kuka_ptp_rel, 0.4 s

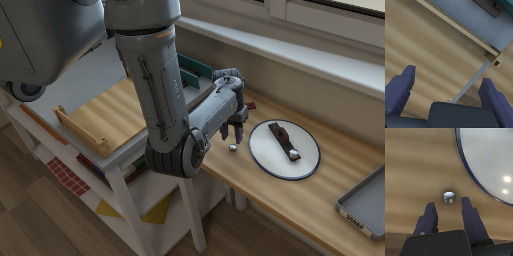R joints -13 4 2 93 -24 -79 29, 337 -257 837, 0 0 -100, -11 -99 0, 36. L joints 8 -3 -20 93 0 -102 21, 454 92 982, 0 0 -100, 0 -100 0, 94. Torso joints 634. Base. Camera -420 -546 1643, 64 36 -68, 37 -92 -14

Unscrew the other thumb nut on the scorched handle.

R: PTP_REL {A1 -1.49, A2 -6.11, A3 7.86, A4 10.13, A5 3.70, A6 -9.25, A7 4.92}
